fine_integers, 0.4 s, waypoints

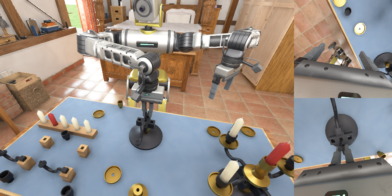R 486 36 116, 0 0 -100, -14 -99 0, 13. L 370 340 166, 0 0 -100, 66 -75 0, 110. Base. Camera 895 63 488, -81 -6 -59, -8 100 1
48591,3557,11612,31327,-2260,0,1317,36982,34033,16606,-29391,-11033,-22,11000,0,0,0

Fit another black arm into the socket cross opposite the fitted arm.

48601,3550,11706,31335,-2263,-7,2417,36984,34033,16603,-29393,-11033,-22,11000,-3,1,0
